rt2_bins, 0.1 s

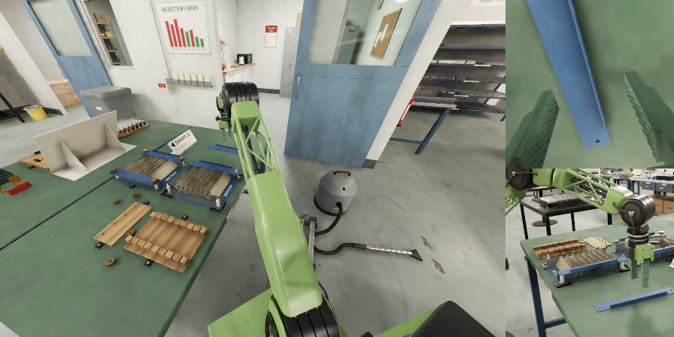R 1067 -162 81, -1 0 -100, 66 -75 0, 64. Base. Camera 18 156 628, 72 -35 -60, -44 -90 0

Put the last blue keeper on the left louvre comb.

0 128 129 119 128 128 128 196 128 128 128
